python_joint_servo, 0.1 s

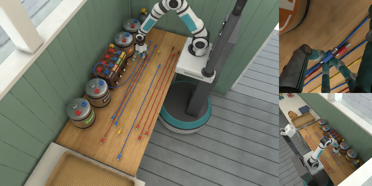R joints -6 34 118 -5 29 -160, 506 39 52, -2 -5 -100, -99 16 1, 14, tips 0 -13 141, 111 -36 130, 9 13 143, -9 14 143, -95 -31 143. Torso joints 667. Base. Camera 62 1152 1395, 20 -47 -86, -92 -38 0
arm.servo_j([-0.111, 0.595, 2.066, -0.095, 0.507, -2.790])
arm.gripper.move(0.014)
arm.move_thumb(0.000, -0.013, 0.141)
arm.move_index(0.111, -0.036, 0.130)
arm.move_middle(0.009, 0.013, 0.143)
arm.move_ring(-0.009, 0.014, 0.143)
arm.move_little(-0.095, -0.031, 0.143)
torso.move(0.667)
base.move(0.000, 0.000, 0.000)

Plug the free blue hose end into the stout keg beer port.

arm.servo_j([-0.160, 0.460, 2.176, 0.000, 0.525, -2.896])
arm.gripper.move(0.000)
arm.move_thumb(0.000, 0.012, 0.121)
arm.move_index(0.111, -0.036, 0.129)
arm.move_middle(-0.006, -0.009, 0.124)
arm.move_ring(0.006, -0.008, 0.125)
